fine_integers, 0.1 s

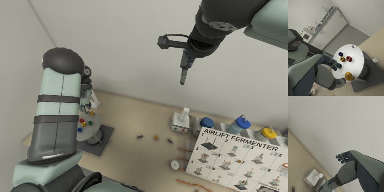R 456 -23 513, 0 0 -100, 100 0 0, 81, tips 13 -10 103, 18 89 104, 3 90 105, -11 90 102. L 376 421 243, 0 0 -100, 96 29 0, 32, tips 12 -17 104, 20 -62 105, 5 -62 105, -8 -34 55. Base. Camera 130 23 718, 66 19 -73, 28 -96 0
45607,-2292,51295,-22211,-22217,29,8060,1252,-1034,10329,1776,8897,10428,330,8962,10529,-1056,8988,10218,37611,42132,24348,18743,25187,65,3247,1193,-1701,10405,2019,-6235,10508,523,-6182,10468,-831,-3391,5529,0,0,0

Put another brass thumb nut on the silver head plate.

45659,-2266,51241,-22205,-22216,52,8060,1251,-1032,10330,1776,8897,10428,329,8961,10529,-1056,8988,10219,37675,42121,24967,18746,25208,38,3269,1206,-1681,10407,2016,-6187,10514,519,-6132,10461,-829,-3397,5533,-17,9,1
